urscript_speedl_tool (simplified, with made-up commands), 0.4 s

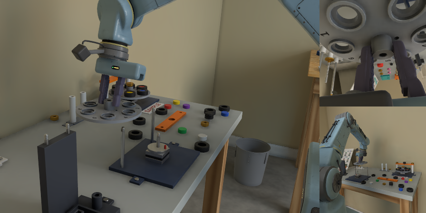R -109 222 688, -13 95 -28, 92 1 -39, 23. Base. Camera 367, 2 32 95, 100 -5 0

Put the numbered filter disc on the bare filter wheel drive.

speedl(in_tool([0.031, 0.137, -0.066, 0.00, 0.00, 0.00]), a=5)
rq_move(208)
set_base([0.000, 0.000, 0.000])
